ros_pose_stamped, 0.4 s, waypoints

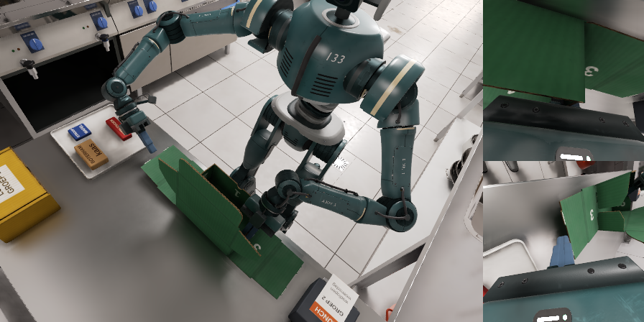R 492 -258 51, 0 72 -69, 2 69 72, 0. L 497 150 34, 57 -7 -82, -2 99 -10, 2. Base. Camera 798 281 806, -51 -33 -79, -67 73 13
right_pose: {position: {x: 0.4920, y: -0.2585, z: 0.0510}, orientation: {x: -0.008, y: -0.919, z: -0.394, w: 0.006}}
right_gripper: {position: 0.0000}
left_pose: {position: {x: 0.4967, y: 0.1498, z: 0.0338}, orientation: {x: -0.026, y: 0.952, z: -0.043, w: 0.301}}
left_gripper: {position: 0.0024}
base: {forward: 0.0000, left: 0.0000, turn_left: 0.000}

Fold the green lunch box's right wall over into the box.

right_pose: {position: {x: 0.4935, y: -0.2375, z: 0.0235}, orientation: {x: 0.003, y: -0.920, z: -0.392, w: 0.001}}
left_pose: {position: {x: 0.4962, y: 0.1509, z: 0.0307}, orientation: {x: -0.026, y: 0.952, z: -0.044, w: 0.301}}
left_gripper: {position: 0.0000}
base: {forward: -0.0002, left: 0.0001, turn_left: 0.000}
